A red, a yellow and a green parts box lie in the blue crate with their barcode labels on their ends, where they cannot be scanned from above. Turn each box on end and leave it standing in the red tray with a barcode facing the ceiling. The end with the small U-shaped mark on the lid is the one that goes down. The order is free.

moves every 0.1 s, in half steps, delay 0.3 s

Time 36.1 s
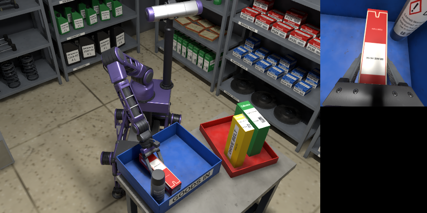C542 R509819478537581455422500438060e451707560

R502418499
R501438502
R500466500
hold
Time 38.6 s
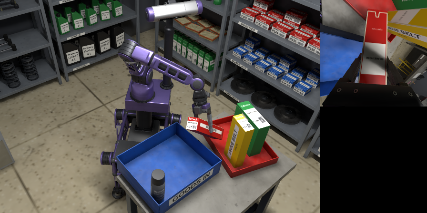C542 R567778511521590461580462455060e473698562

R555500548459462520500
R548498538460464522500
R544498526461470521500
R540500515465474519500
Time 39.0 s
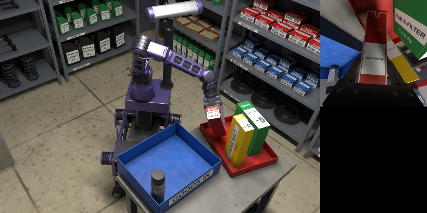C542 R583781524524580445595470499060e488694567

R531510506471480518500
R522520502478484514500
R512538501488492507500
R503552501496498502500e528530467
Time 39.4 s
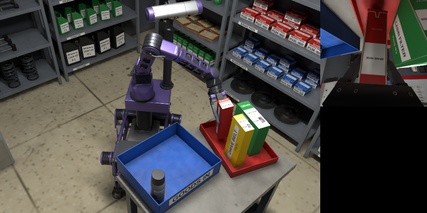C542 R593781530528565429595490528060e500694570

R500546500
R498530501
R499516503
R498512501
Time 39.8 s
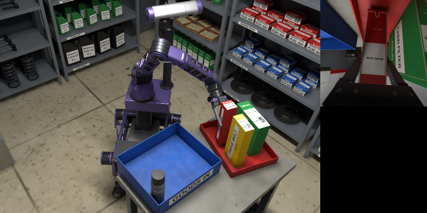C542 R597789530529558424593500536060e508700565

hold
hold
R499508498500500500514
hold
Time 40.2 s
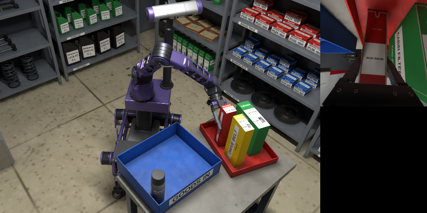C542 R597793530529559424593500536060e510702563

hold
hold
R499498503500500500506
R495490516503500501500
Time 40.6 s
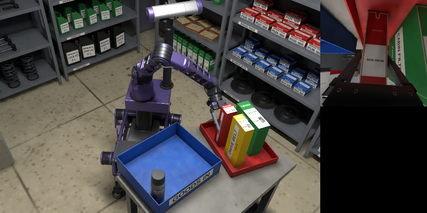C542 R597794530529559424593500536074e511703562

R488482532
R480476552505500502500
R473474569509500504500e475466538
R470476580512500505500e471466543
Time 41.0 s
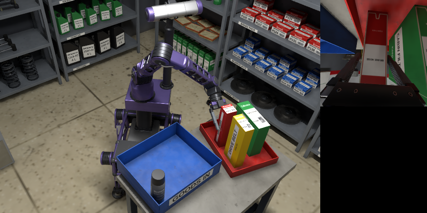C542 R596794532529559425593500536080e510701564

R470480580514500506500e472468545
R473484569514500506500e476474536
R481490549512502505500e484482525
R491498525e493494513
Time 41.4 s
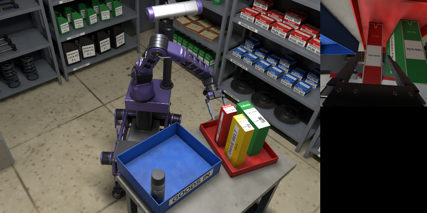C542 R591788546528564429593500536080e505694572

R498500508
hold
hold
hold
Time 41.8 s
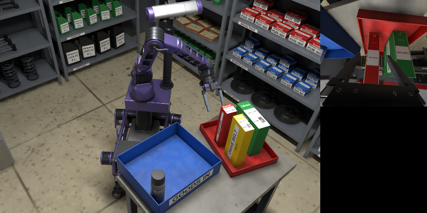C542 R586786557525570434593500536080e501690578

hold
hold
hold
hold
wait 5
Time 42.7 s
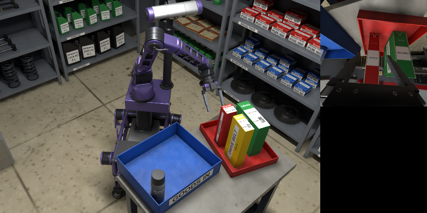C542 R586786557525571434593500536080e501690578

hold
hold
hold
hold
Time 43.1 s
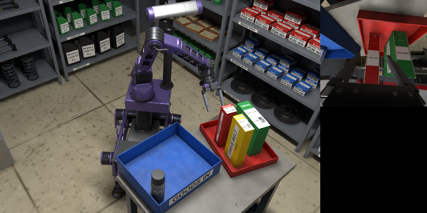C542 R586786557525571434593500536080e501690578

hold
hold
hold
hold
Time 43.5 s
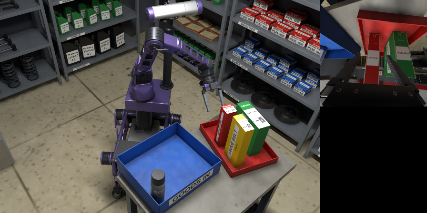C542 R586786557525571434593500536080e501690578

done
